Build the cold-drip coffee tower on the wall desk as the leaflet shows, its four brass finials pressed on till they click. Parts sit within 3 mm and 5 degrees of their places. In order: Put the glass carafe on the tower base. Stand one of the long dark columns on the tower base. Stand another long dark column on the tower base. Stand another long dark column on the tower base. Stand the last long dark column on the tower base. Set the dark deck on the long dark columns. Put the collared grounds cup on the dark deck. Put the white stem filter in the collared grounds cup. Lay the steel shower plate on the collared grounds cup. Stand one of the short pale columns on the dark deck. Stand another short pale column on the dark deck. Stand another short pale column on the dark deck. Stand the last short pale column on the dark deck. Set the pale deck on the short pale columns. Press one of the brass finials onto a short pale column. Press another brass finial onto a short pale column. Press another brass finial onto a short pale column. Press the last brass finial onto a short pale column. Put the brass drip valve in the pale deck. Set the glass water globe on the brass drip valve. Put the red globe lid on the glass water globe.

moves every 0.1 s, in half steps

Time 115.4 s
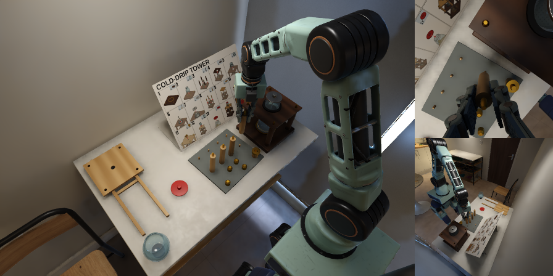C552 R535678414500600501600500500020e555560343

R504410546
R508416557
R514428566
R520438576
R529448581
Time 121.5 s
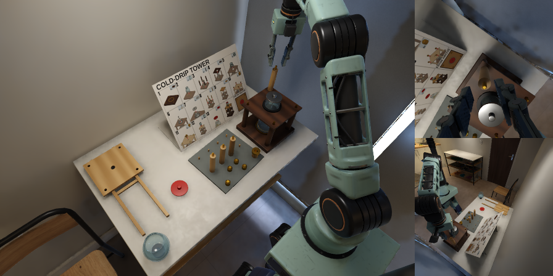C552 R566650457500600501600500500036e566575369

R470486458
R458506444500502500503
R449524434
R446534427
R447542424
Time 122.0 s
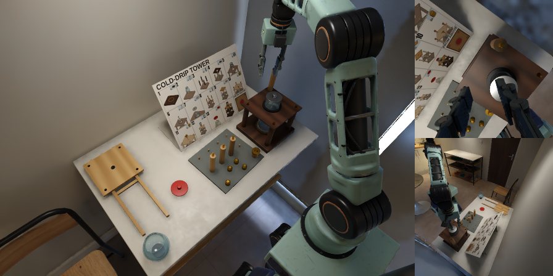C552 R555653442500600501600500499040e562565355

R446544427
R448546431
R448548431
R450548430
R450548430
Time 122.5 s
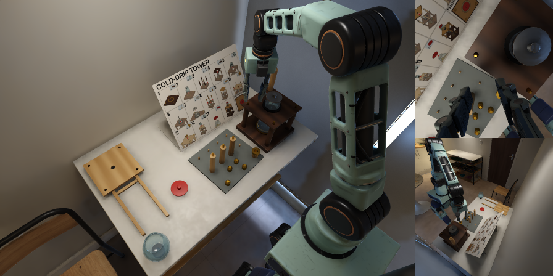C552 R541666422500600501600500499039e559559344

R450552430
R451554432
R455550438
R461544447
R471538460498500501500
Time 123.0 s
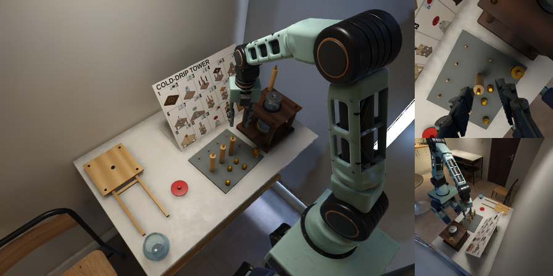C552 R528680404500600501600500499039e555558338

R481532473
R490518487
R496506495
hold
hold
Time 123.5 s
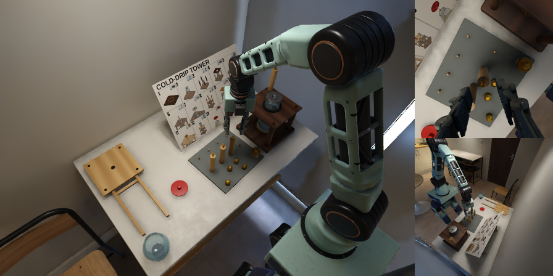C552 R526684400500600500600500499039e554558338

R500514500
R498528501
R498542501500498500500
R498548501
R500552500
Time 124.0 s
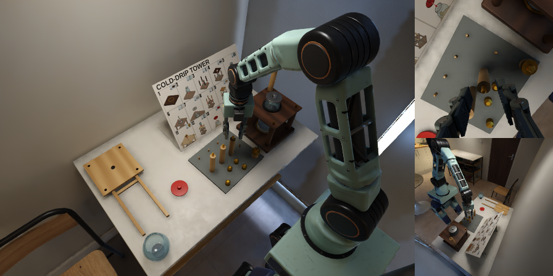C552 R525692400500600500600500500039e550561342

R500550500
R500540500
R500528500
R500516500
R500508500
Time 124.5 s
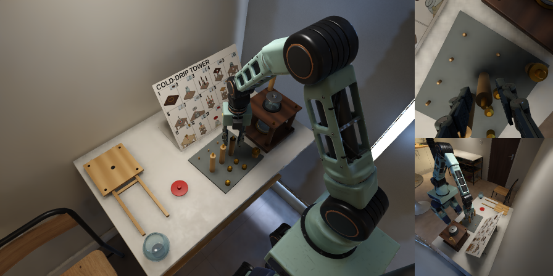C552 R525702401500600500600500500039e547565347

R500504500
hold
hold
hold
R500498500500500500471
hold
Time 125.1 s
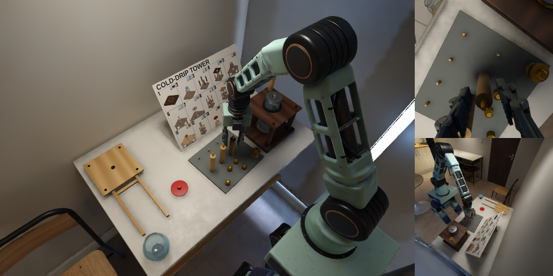C552 R525703400500600500600500500039e547566348

hold
hold
hold
hold
R500496500
